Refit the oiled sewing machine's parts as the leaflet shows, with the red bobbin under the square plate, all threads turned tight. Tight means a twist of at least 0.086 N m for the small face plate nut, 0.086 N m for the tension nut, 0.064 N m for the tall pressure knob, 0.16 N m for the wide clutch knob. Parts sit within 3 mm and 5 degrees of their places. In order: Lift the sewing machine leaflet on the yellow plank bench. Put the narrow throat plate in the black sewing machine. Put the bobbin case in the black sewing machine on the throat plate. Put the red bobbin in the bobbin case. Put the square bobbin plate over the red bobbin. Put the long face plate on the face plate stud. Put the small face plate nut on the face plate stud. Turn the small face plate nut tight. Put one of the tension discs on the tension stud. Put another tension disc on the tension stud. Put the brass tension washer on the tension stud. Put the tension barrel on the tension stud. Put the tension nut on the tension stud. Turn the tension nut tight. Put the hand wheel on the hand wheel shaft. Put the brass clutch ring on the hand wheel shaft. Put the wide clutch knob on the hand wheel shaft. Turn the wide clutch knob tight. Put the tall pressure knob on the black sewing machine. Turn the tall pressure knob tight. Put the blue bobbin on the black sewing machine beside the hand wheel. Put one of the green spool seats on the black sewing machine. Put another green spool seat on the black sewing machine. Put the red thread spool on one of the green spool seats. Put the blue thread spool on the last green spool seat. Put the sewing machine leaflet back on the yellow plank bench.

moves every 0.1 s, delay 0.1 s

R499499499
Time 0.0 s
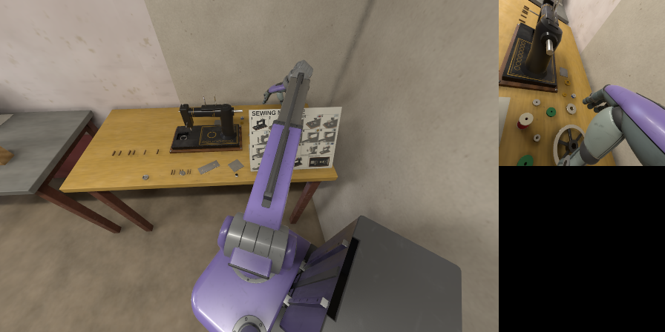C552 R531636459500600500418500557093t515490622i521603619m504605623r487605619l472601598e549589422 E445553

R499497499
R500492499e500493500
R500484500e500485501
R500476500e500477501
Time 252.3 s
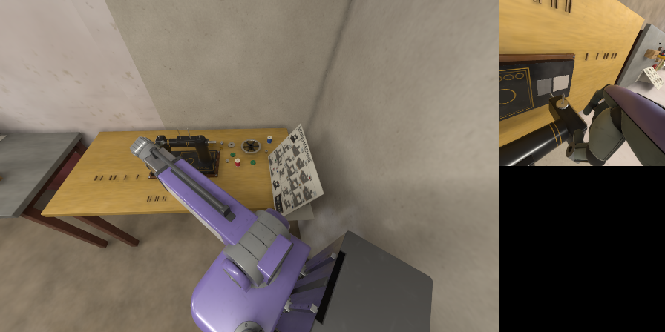C552 R389660410518546587416554490013t518525604i517570605m507536586r492531578l482532570e420619355 E445552

R532479557468514507500
R539499556470514508500
R544517548474515508500
R547531538478515509500
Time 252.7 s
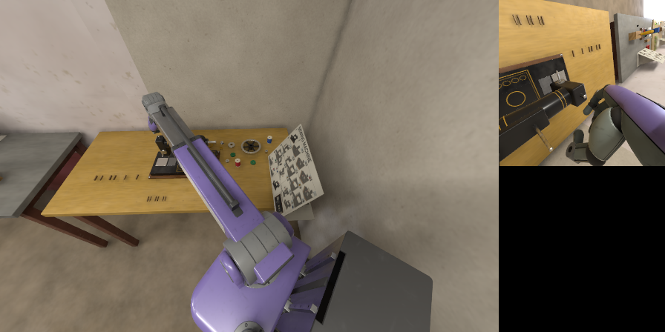C552 R401652429525579555409539485013t518525604i517570605m507536586r492531578l482532570e427602388 E445552

R547539528481514510500
R547543522483513510500
R546545520484513509500
R544546520485513508500
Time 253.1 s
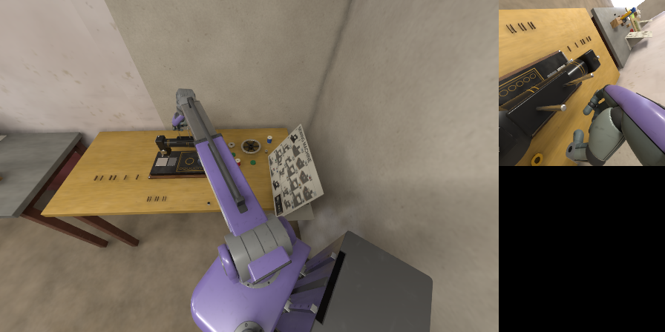C553 R419667440521594526403523494013t518525604i517570605m507536586r492531578l482532570e446613410 E445552

R544547521485513508500
R544547521485512508500
R545548521485512508500
R544548521485511508500
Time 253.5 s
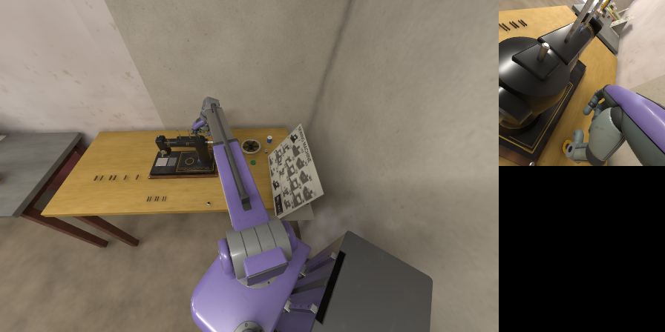C553 R436686448512599503401512508013t518525604i517570605m507536586r492531578l482532570e465630424 E445552

R541547519486510508500
R537546516489509507500
R527540511492507505500
R515532505
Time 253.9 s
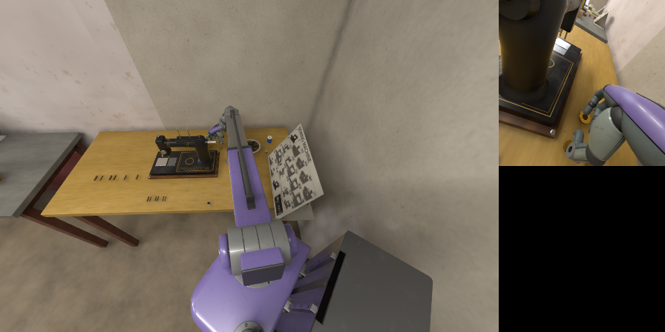C553 R451705454500599483402503520013t518525604i517570605m507536586r492531578l482532570e483650436 E445552

R505520501499501501500
R502510499500500500500
hold
hold
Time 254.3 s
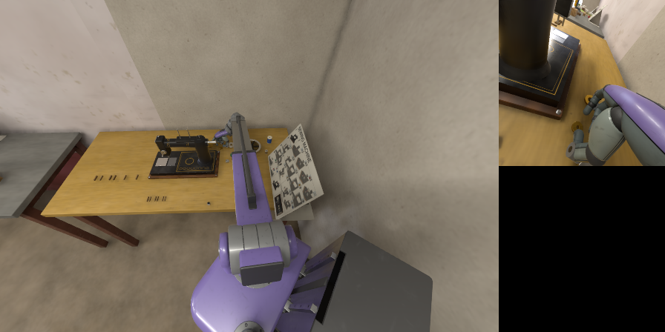C553 R455714456496598479403501524013t518525604i517570605m507536586r492531578l482532570e488660439 E445552

hold
hold
hold
R499498499
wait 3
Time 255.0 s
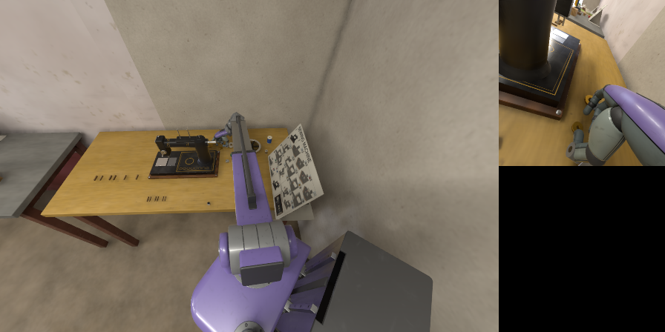C553 R455714456497598479403502523013t518525604i517570605m507536586r492531578l482532570e487659439 E445552

R501505499
R502511499
R501514499
R500512500
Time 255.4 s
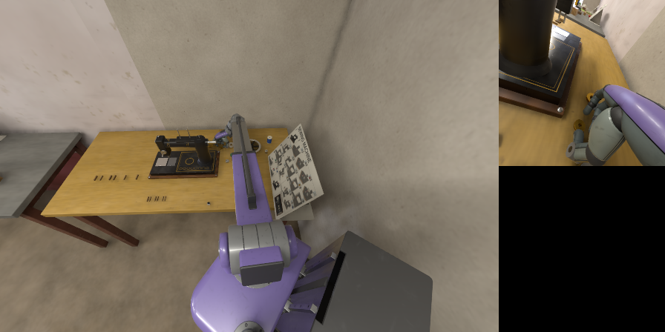C553 R455717456497598479403502523013t518525604i517570605m507536586r492531578l482532570e488661439 E445552

R500506500
hold
R501500499i500500501
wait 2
Rt500504500i500497500
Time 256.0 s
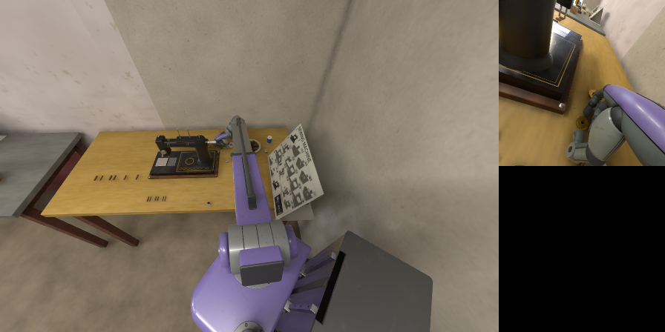C553 R455719456496598479403501523013t518525604i518570605m507536586r492531578l482532570e488664439 E445552

Rt500507500i501494500
R500501499t500510500i501491499
Rt500504500i499500500
Rt500501499i500498499m500499499r500500498l501500499
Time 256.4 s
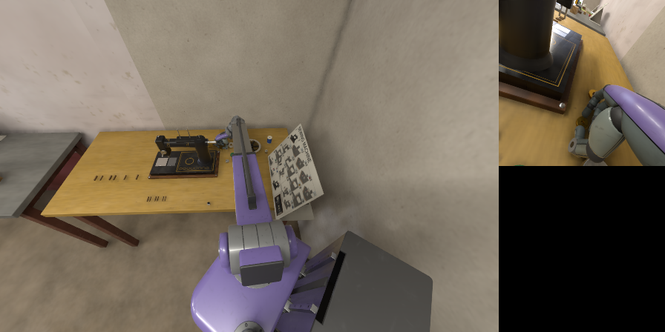C553 R455720456496598479403501523003t518532604i518564604m507536586r492531578l482532570e488664439 E445552

Rt501504497i501495497m500498496r500499496l501499496
Rt501506496i502492496r500499496l502499496
Ri501493497m500498496r500499496l502499496
R500497499t500506498i500495499m500498496r500499496l502500496
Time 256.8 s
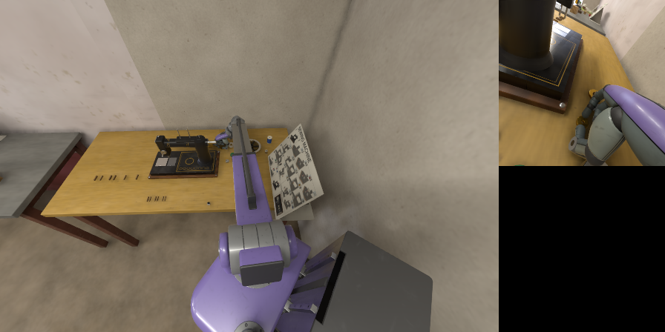C553 R455720456497598479403502523001t518532603i519562602m507534583r492531574l483531566e488664439 E445552

R500495499t500505498i500497500m500499496r500499496l501499496
R500492500t500506497i501496499m500499496r500499496l501499496
R500490500t500503498i501497499m500499496r500499496l500499496
R500488499t500502499m500499496r500499496
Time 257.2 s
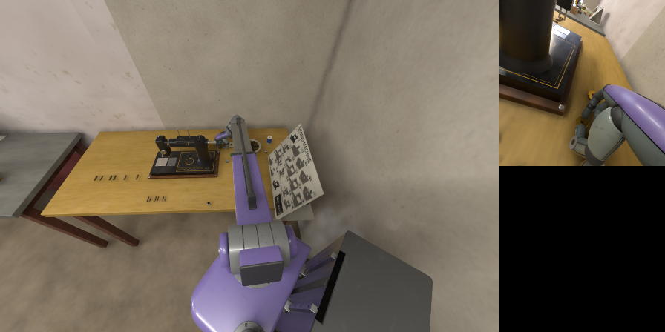C553 R455718456497598479403502523000t518534603i519563604m507533578r492529570l484530561e488663439 E445552

R500487499m500499496r500499496l500501499
R500488499t499503499i500495498m500500497r500500496l500501499
R500490499
Rt500504499m500501498
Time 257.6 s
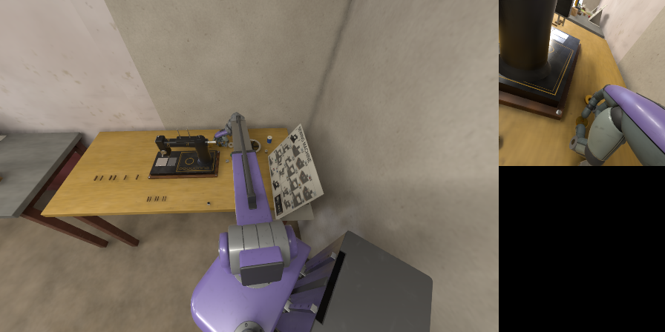C553 R455714456497598479403502524000t518534604i518562604m507532573r492529566l483531558e488659439 E445552

hold
hold
R499488499
R495476498501499499500
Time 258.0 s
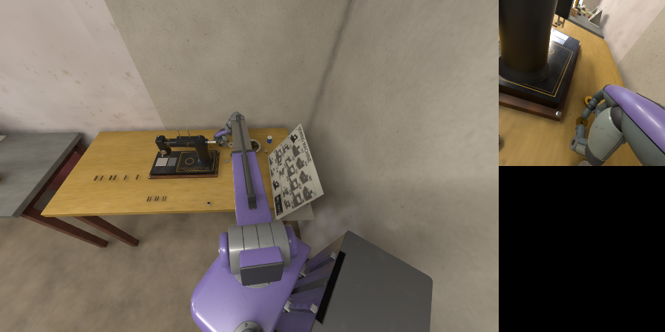C553 R455713455497598479403502523000t518533604i518562604m507533571r492529566l483531558e488658439 E445552

R482462494504497497500
R469456488508495495500
R458451483511493493500
R454451480512492492500
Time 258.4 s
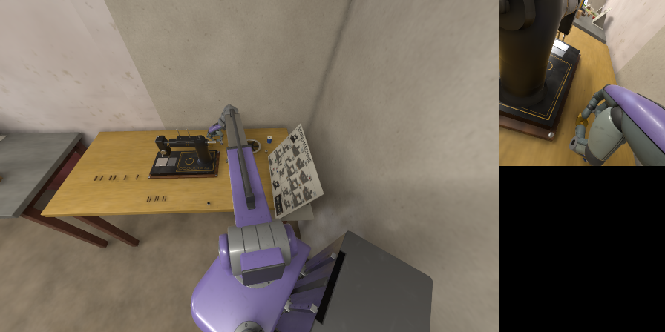C553 R447698453502599486402505519000t518533604i518562604m507533571r492529565l483531558e481646435 E445552

R451452479512492492500
R450454479512492493500t500505497i501495498r499501498
R449454479512491493500t500504497
R450455479513490493500
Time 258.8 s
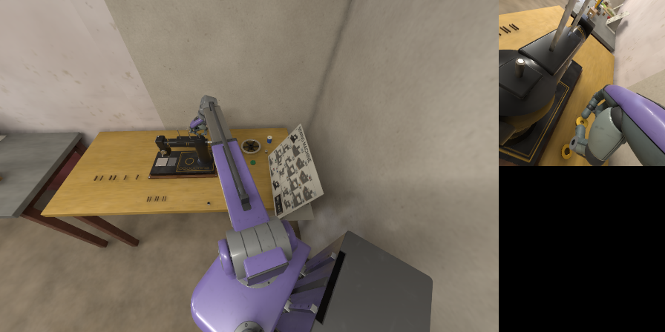C553 R428680446514599504401514510000t518534604i518562605m507533571r492529565l483531557e460627423 E445552

R451455477514491493500t500504498
R452456473515491493500
R454459467517491493500
R456463461519491494500
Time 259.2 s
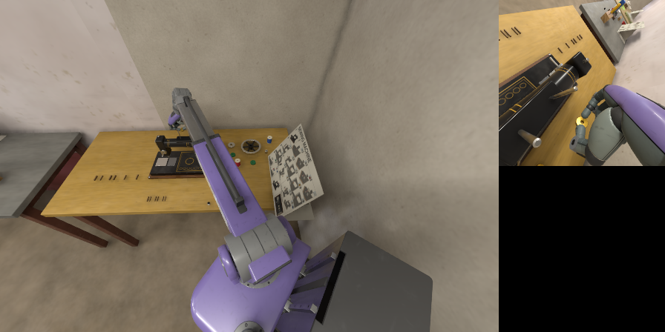C553 R409662438522594525403523501000t518534604i518562605m507533572r492529565l483531557e439611409 E445552

R461473450524491495500
R469487442528492497500
R479509438532493498500
R486528440533493499500
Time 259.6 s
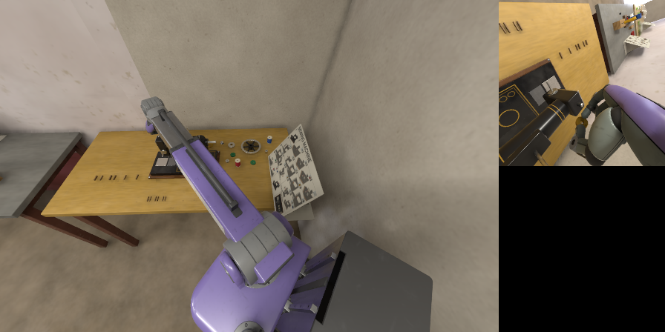C552 R394653419524579557405530499000t518534604i518562605m507533572r492529565l483531557e425605380 E445552

R490546449530492498500
R491555460525492498500t501506497i501494496m500500499r500500498
R491554472519491498500t501504498i501495497
R492545481514490499500t500505497i501494497l501500500
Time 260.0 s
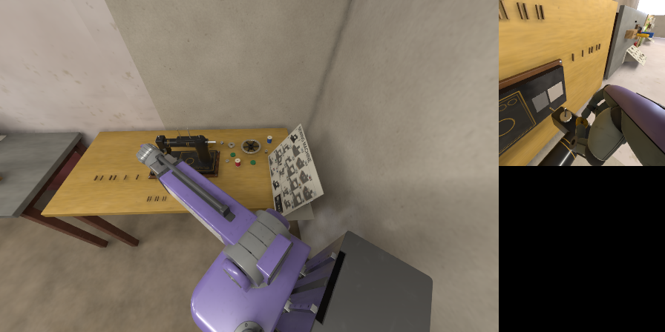C552 R389670402519550585405533502000t518534604i518562604m507533571r492529565l483531557e425627348 E445552

R495530497508492499500t500506497
R498516511503495499500t500507496i501492496
R499506513t500508496m500500499
Rt500505497i501494497r500500498
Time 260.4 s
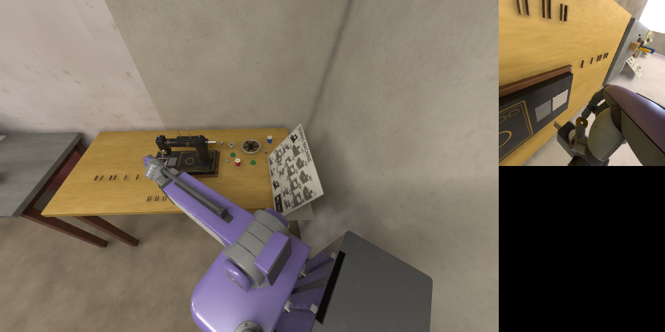C552 R387681402511541591406534496000t518534604i518562604m507533571r492529564l483531557e426642343 E445552

R501499501t500504498i501495498
Rm500500501r500500499
Rl501500501
hold
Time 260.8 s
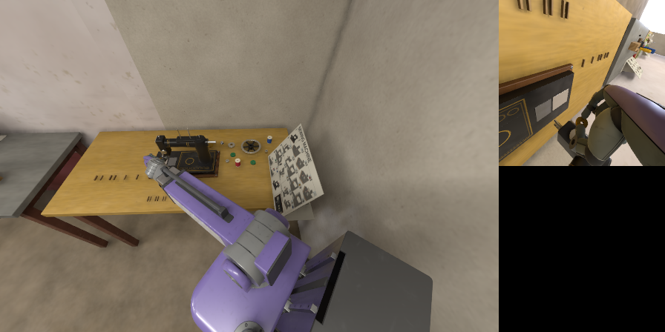C552 R387681402511541591406534496000t518534604i518562605m507533570r492529564l483531557e425642345 E445552

hold
R502500500
hold
hold
hold
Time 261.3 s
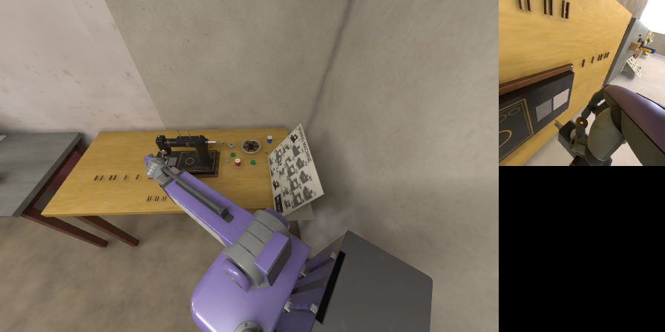C552 R387681402511541591406534496000t518534604i518562605m507533571r492529564l483531557e426642345 E445552

R501499507501498501500
R501499512502496501500
R501499513501496500500
R501499510
R500499505500499500500
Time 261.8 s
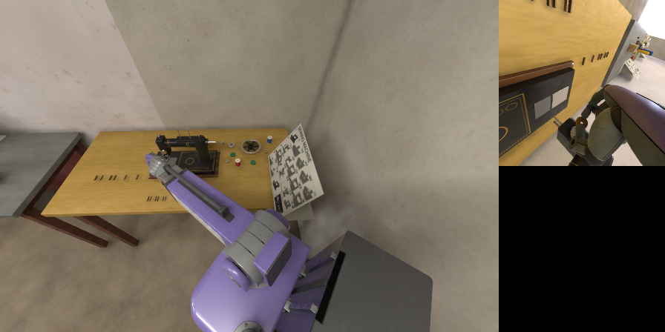C552 R387681406507540591406534493000t518534604i518562605m507533571r492529564l483531557e427643348 E445552

hold
R501499500i501495497
hold
hold
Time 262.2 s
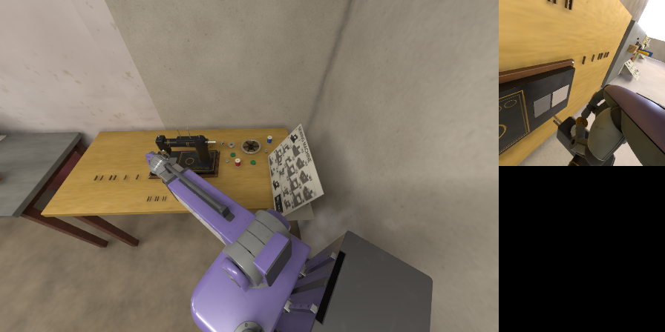C552 R387681407507540591406534492000t518534604i519562605m507533571r492529564l483531557e427643349 E445552

R501499509
R500499516
R500499519
R501499514
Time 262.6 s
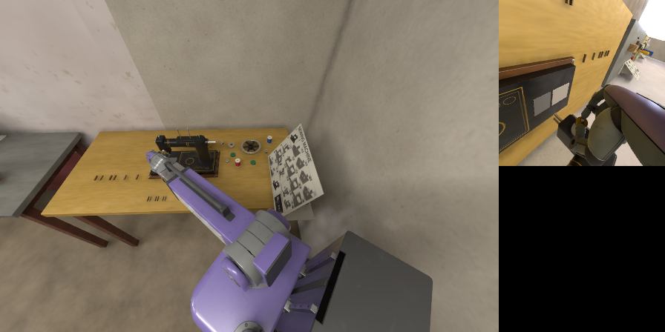C552 R387681410507540591406534492000t518534604i519562605m507533571r492529564l483531557e427643352 E445552

R501499508
hold
hold
hold
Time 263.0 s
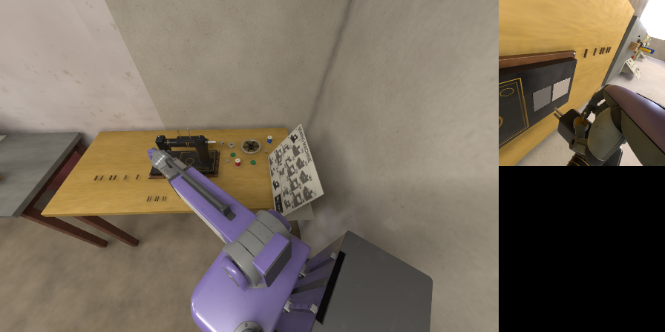C552 R387681414507540591406534492000t518534604i519562604m507533571r492529564l483531557e426643355 E445552

Rt500502499i501497498l500500501
Rt500501500i500499500r500500499l500500501
Rt500499500i500501500r501500500l501500500
Rr500500501l501500500
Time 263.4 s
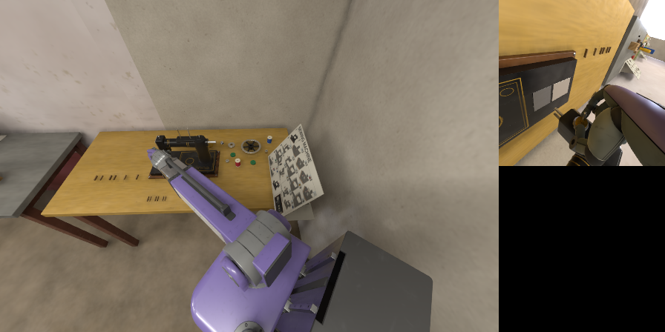C552 R387681414507540591406534492000t518534604i519562604m507533571r492529564l483531557e426643355 E445552

Rt500498500i500502500r499500500
Rt500498500r499500500
Rt500495501i499505501
Rt500495501m500501507r500500503l500500506
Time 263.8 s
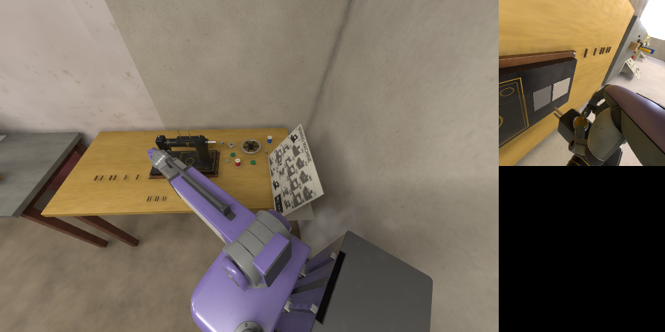C552 R387681414507540591406534492002t518532604i519564604m507533571r492529565l483531557e426643355 E445552

Rt499497500m500502509r499501506
Rm500502509l499501509
R501499492m499502508r500501503
R502499481m499502507r500501503l500501504
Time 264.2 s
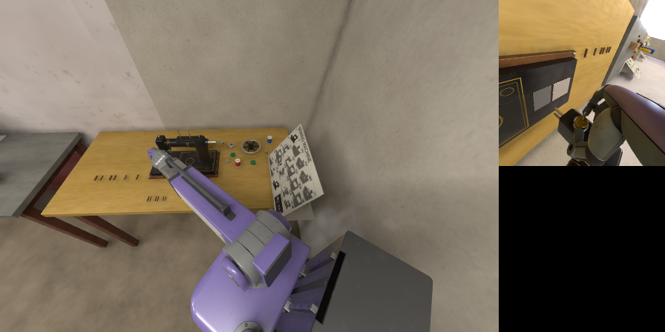C552 R387681414507540591406534492009t517527604i518568605m507534579r492530571l482531563e426643355 E445552

R506501471497499498500m500501503r500501503l500501502
R513504465493498496500m500501502r499501503l500501502
R525508465484494490500r499501503l500501502
R536513466476489485500l501501502
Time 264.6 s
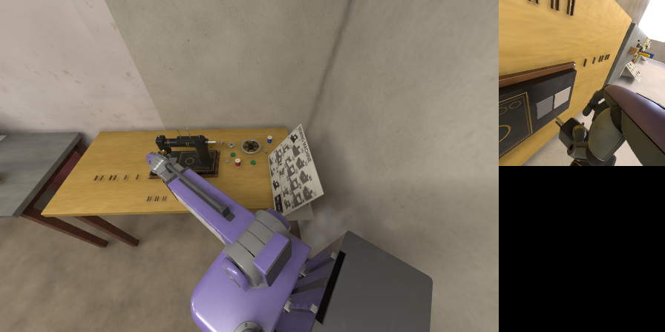C552 R389682404507543590407536489009t517528604i518568605m506536585r492531575l481532567e429642348 E445552

R542515467472484483500m500500501r500500502
R543516467472481483500l501500501
R544515468472478483500l500500501
R544515469473476483500l500500501
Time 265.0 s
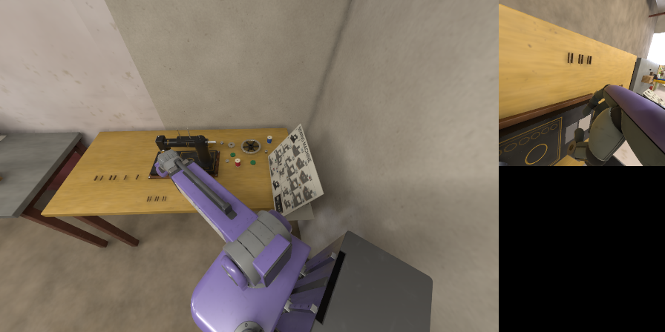C552 R404689390503569572421546459010t517528604i518568605m506536586r491532578l482533569e439635349 E445552

R544514470474475484500l500500501
R544515470475474485500l500500501
R544516470476472487500
R544517470477470488500
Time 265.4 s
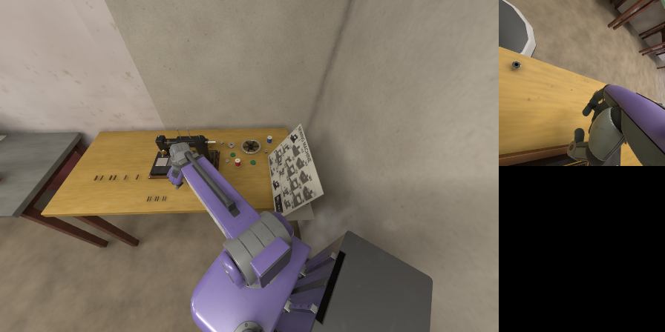C552 R420695377500589546451540423010t517528604i518568605m506536587r491531578l482532570e446635357 E445552

R543517471479469490500
R544519471479468491500
R540520473480471494500
R535522475482474496500
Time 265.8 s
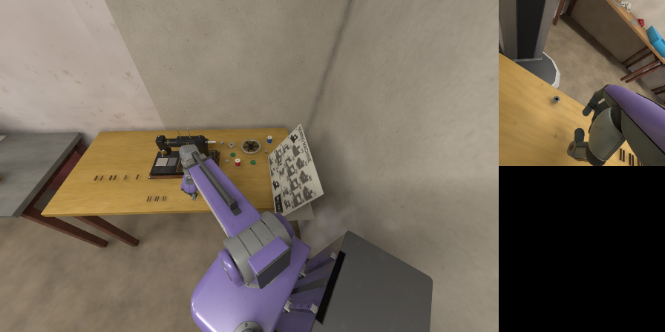C552 R437703363499598518493518402010t517528604i518568605m506536587r491531578l482532570e450642361 E445552

R524523483487482498500
R513524492493491498500
R504517498
hold
